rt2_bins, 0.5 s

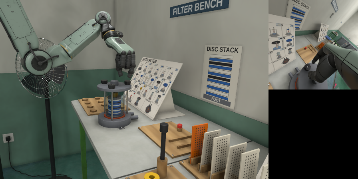R 499 243 213, 2 1 -100, 80 -60 1, 19, tips 16 29 148, 20 81 150, 8 53 77, -14 52 68. Base. Camera 657 -651 353, -13 97 -23, 99 13 1

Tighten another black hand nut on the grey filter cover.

0 116 127 135 127 129 198 210 129 128 129 128 129 128 127 127 133 128 127 134 128 128 128
